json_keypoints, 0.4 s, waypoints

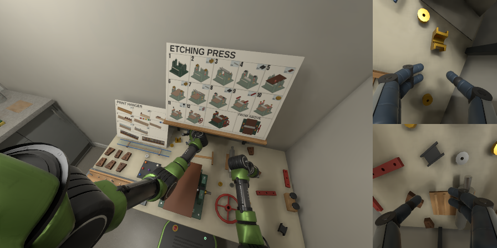R 486 -247 941, 21 -13 -97, 2 99 -12, 52, tips 0 -35 146, 12 34 147, -12 34 146. L 671 158 912, 19 37 -91, 89 33 31, 44, tips 0 31 145, 12 -30 146, -12 -30 146. Base. Camera 108 19 1775, 62 17 -77, 26 -97 0
{"right": {"points": [460.9, -232.0, 1057.3, 485.1, -282.5, 945.3, 486.9, -211.5, 936.5], "thumb": [0.0, -35.0, 145.5], "index": [11.5, 33.6, 146.6], "middle": [-11.5, 33.8, 146.1]}, "left": {"points": [649.0, 114.2, 1021.4, 699.8, 168.6, 922.0, 642.7, 147.7, 902.0], "thumb": [0.0, 31.2, 145.4], "index": [11.5, -30.0, 146.3], "middle": [-11.5, -29.8, 146.4]}, "base": [0.0, 0.0, 0.000]}

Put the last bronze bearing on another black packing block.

{"right": {"points": [461.0, -232.0, 1057.2, 485.1, -282.6, 945.2, 486.9, -211.4, 936.4], "thumb": [0.0, -34.3, 145.9], "index": [11.5, 33.9, 146.5], "middle": [-11.5, 34.1, 146.1]}, "left": {"points": [682.1, 117.3, 994.6, 710.2, 162.8, 882.5, 650.7, 139.8, 876.5], "thumb": [0.0, 31.6, 145.1], "index": [11.5, -30.5, 146.6], "middle": [-11.5, -29.6, 146.5]}, "base": [0.0, 0.1, 0.000]}
